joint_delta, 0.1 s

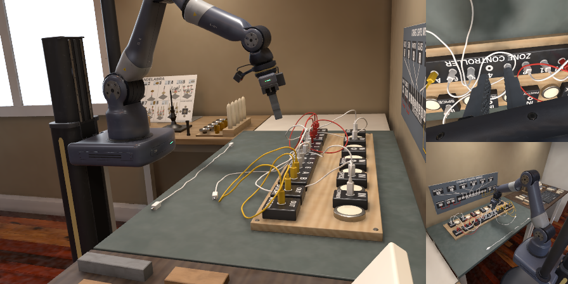R joints 7 38 79 5 50 -21, 595 -45 989, 23 5 -97, -20 98 0, 21. Torso joints 525. Base. Camera 815 -1194 1187, -34 91 -22, 94 33 -7

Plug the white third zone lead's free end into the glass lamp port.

R527526465488585358500 B500500500
